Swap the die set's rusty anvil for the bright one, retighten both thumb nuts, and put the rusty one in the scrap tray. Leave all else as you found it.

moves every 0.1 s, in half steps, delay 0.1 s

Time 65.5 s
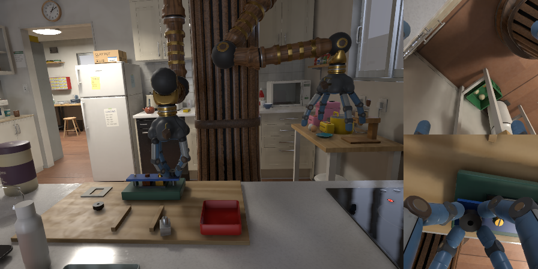C513 R472574439501600500428500570031t500475678i526500679m500525679r475500679e470511543 L625549486500600500400500502195t500610679i610500679m500390679r390500679e524481511

Rt500503498i494500497m500494497r506500497
R503500503500500500500t500507496i489500494m500487493r513500493
Rm500488494
R501498502r510500495
R501496502500482500500m499490495
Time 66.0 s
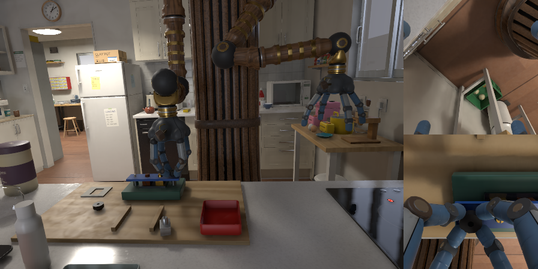C513 R472574439500600500435500576027t500477677i523500678m501523678r477500678e470511543 L625549486500600500400500502195t500610679i610500679m500390679r390500679e524481511

R501496502500446500500
R501496502500418500500m499489495r511500495
R501496502500408500500t500507497i488500494m499487494r513500494
R501496502500408500500t500509495i486500492m499485492r515500492
R501496502500408500500
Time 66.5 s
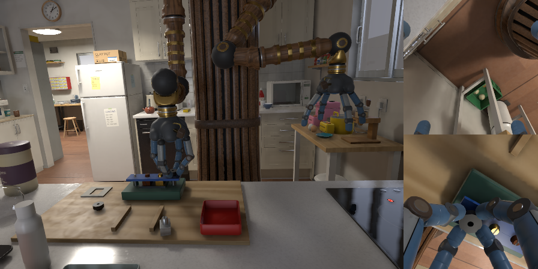C513 R472574439500600500403500524026t500477678i523500678m501523678r477500678e470511543 L625549486500600500400500502195t500610679i610500679m500390679r390500679e524481511

R501496502500408500500
R501496502500408500500
R503496503500408500500r515499492
R503496503500408500500
R501496502500408500500
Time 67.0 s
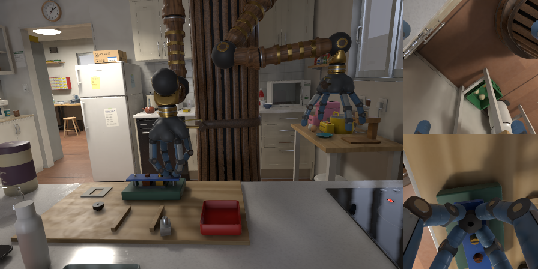C513 R472574439500600500420500440026t500477677i523500677m501523678r477500678e470511543 L625549486500600500400500502195t500610679i610500679m500390679r390500679e524481511

R501496502500410500500
R503496503500410500500
R501496504500408500500
R500496503500408500500
R500496503500408500500
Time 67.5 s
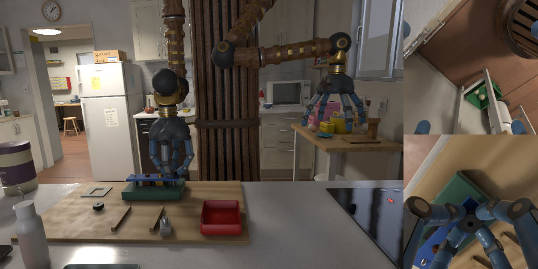C513 R472574439500600500495500400026t500477677i523500677m500522678r477500678e470511543 L625549486500600500400500502195t500610679i610500679m500390679r390500679e524481511

R501496502500408500500
R501496502500410500500
R500496503500410500500
R500496503500408500500
R500496503500408500500
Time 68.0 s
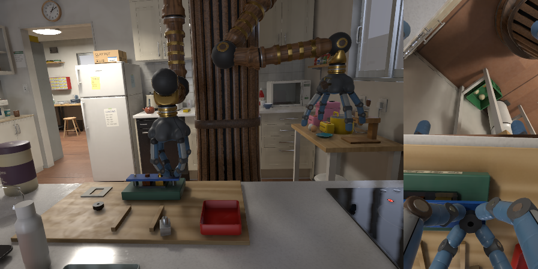C513 R472574439500600500573500432026t500477677i523500677m500522678r477500678e470511543 L625549486500600500400500502195t500610679i610500679m500390679r390500679e524481511

R500496503500408500500
R500496503500408500500
R500496503500410500500
R501496502498410501500i487501493
R501496502498408501500
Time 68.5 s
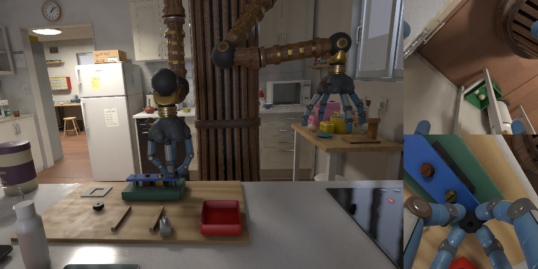C513 R472574439500600500599500513026t500477677i523500677m500522678r477500678e470511543 L625549486500600500400500502195t500610679i610500679m500390679r390500679e524481511

R500496503500408500500
R501496502500408500500t500508496i489501494m499488493r513499493
R501496502500408500500t500503499i495500498m500495498r505500498
R501496502500408500500t500499500i501500500m500501500r499500500
R501496502500430500500t500499500r499500500
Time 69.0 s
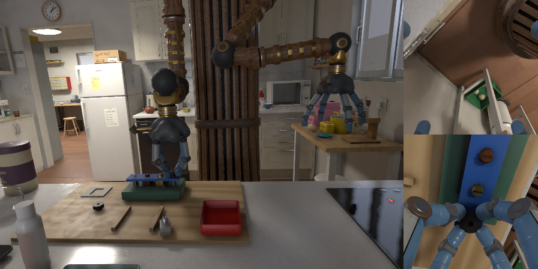C513 R472574439500600500553499585027t500476678i523500678m500523678r477500678e470511543 L625549486500600500400500502195t500610679i610500679m500390679r390500679e524481511

R501498502498468501500t500498500i501500500m500501500r499500500
R501498502498492501500i501500499m500501499r499500499
hold
Ri501499499
R500498503500522500500
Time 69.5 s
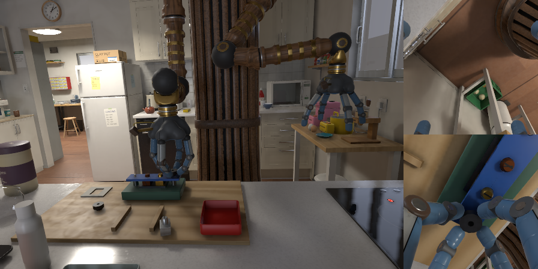C513 R472574439500600500532500595032t500474678i526500677m500526678r475500677e470511543 L625549486500600500400500502195t500610679i610500679m500390679r390500679e524481511

R500496503500558500500
R501494502500584500500
R503496503500592500500t500499500i501500501m500502501r498500501
R501498502500592500500t500498501i502500502m500503501r497500501
R501498502500592500500t500497501i502500502m500503501
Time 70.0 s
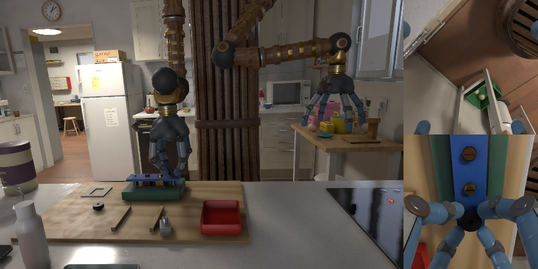C513 R472573439500600500582500557033t500474678i527500677m500526678r474500678e470511543 L625549486500600500400500502195t500610679i610500679m500390679r390500679e524481511

R501498502500592500500i502500501
R501498502500590500500
R500498503500590500500
R500498503500592500500r499500500
R501500502500592500500
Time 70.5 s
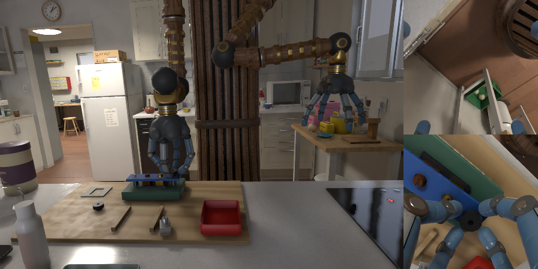C513 R472573439500600500596500473038t500471679i529500679m500528678r472500678e470511543 L625549486500600500400500502195t500610679i610500679m500390679r390500679e524481511

R501500502500590500500
R501498502500590500500
R501498502500592500500
R501498502500592500500
R501498502500592500500
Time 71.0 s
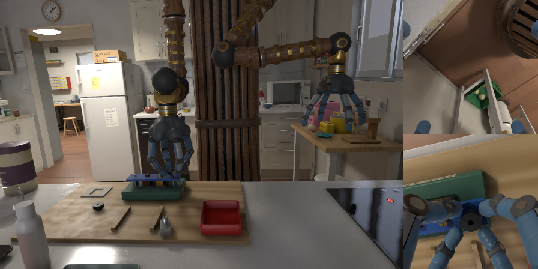C513 R472573439500600500540500409038t500471679i529500679m500528678r471500678e470511543 L625549486500600500400500502195t500610679i610500679m500390679r390500679e524481511

R501498502500590500500
R500498503500590500500
R500498503500592500500
R501498502500592500500
R501498502498590501500
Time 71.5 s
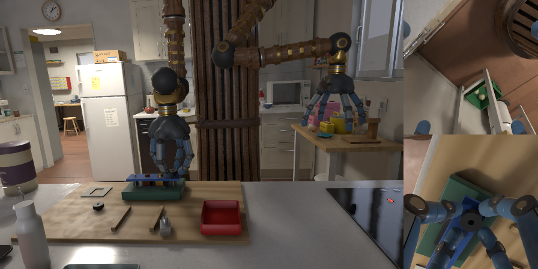C513 R472573439500600501455501411038t500471679i529500679m500528678r471500678e470511543 L625549486500600500400500502195t500610679i610500679m500390679r390500679e524481511

R501500502498590501500
R501500502499592498500
R500498503499592498500
R500498503500592500500
R503498503500590500500
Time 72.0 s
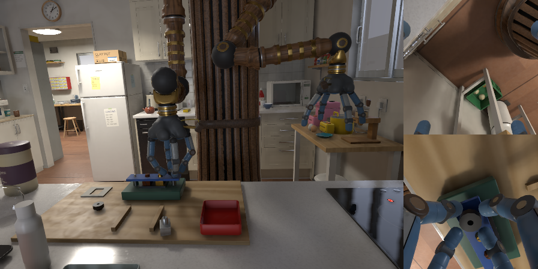C513 R472573439500600500403500477038t500471679i529500679m500528678r471500678e470511543 L625549486500600500400500502195t500610679i610500679m500390679r390500679e524481511

R503498503500590500500
R501498502500592500500t500502500i498500500m500499500r501500500
R501500502500592500500t500505500i495500500m500496500r504500500
R500502503498590501500
R500502503498566501500t500505500i495500500m500496500r504500500
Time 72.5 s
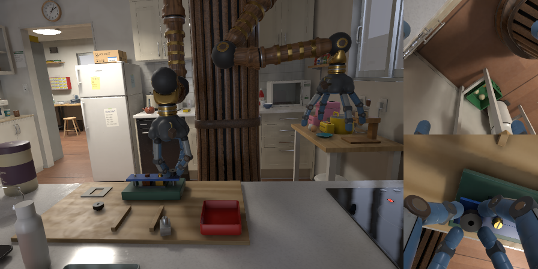C513 R472573439500600500420500560033t500474679i526500679m500527679r473500678e470511543 L625549486500600500400500502195t500610679i610500679m500390679r390500679e524481511

R501500502500530500500i496500500m500496500r504500500
Rt500501500i498501499m500499500r501500500
Rt500505497i492501495m500493496r506500496
Rt500509495i486500492m500486492r512500493
R500498503500474500500t500510494i484500491m500485491r514500492
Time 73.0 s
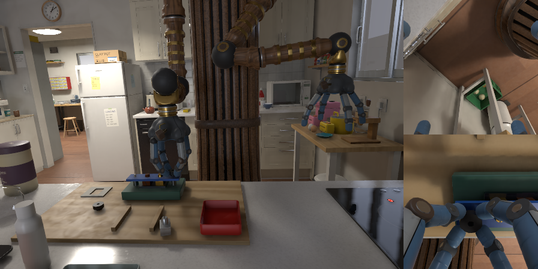C513 R472574439500600500435500576026t500477678i523500678m500523678r476500678e470511543 L625549486500600500400500502195t500610679i610500679m500390679r390500679e524481511

R500496503500438500500t500510494m500485492
R503496503500416500500r514502493
R503496503500408500500t500510495
R501496504500408500500i485498492
R500496503500408500500
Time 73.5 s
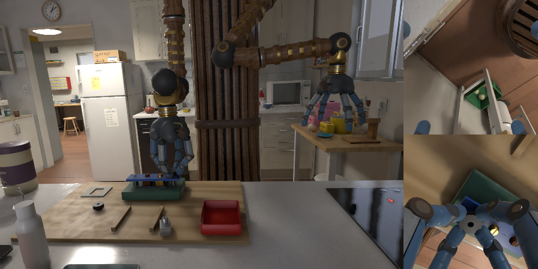C513 R472574439500600500402500520025t500478678i522501678m499522677r477499677e470511543 L625549486500600500400500502195t500610679i610500679m500390679r390500679e524481511

R500496503500408500500
R500496503500408500500
R500496503500408500500
R501496502500408500500
R501496502500410500500
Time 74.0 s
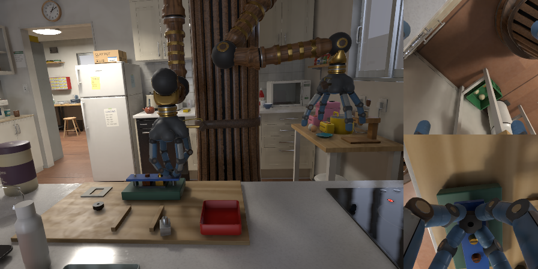C513 R472574439500600500422500437025t500478678i522500678m499522677r477499677e470511543 L625549486500600500400500502195t500610679i610500679m500390679r390500679e524481511

R500496503500410500500m502486493
R500496503500408500500
R500496503500408500500
R501496502500408500500
R501496502498408501500
